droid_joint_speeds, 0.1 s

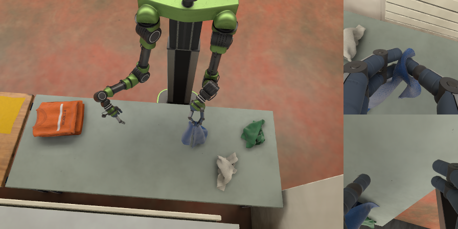R joints 44 10 97 55 -101 128, 459 -412 988, -2 37 -93, -87 -47 -17, 80, tips 0 -49 146, 12 48 147, -12 48 147. L joints -8 9 139 31 -90 108, 565 111 1243, 73 2 -68, 13 -98 11, 0, tips 0 10 144, 12 -7 147, -12 -7 147. Torso joints 738. Base. Camera 1116 -14 2599, -40 -2 -91, -8 100 2

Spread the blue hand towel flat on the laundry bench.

[0.05, 0.12, -0.17, 0.08, 0.02, 0.15, 0.36, 0.000, 0.000, 0.000, 0.000, 0.000, 0.000, 0.000, 0.000, 0.000, -0.45, 0.31, -0.17, -0.35, 0.03, 0.05, 1.00, 0.000, 0.000, 0.000, 0.000, 0.000, 0.000, 0.000, 0.000, 0.000, 0.000, 0.000, 0.000, 0.00]
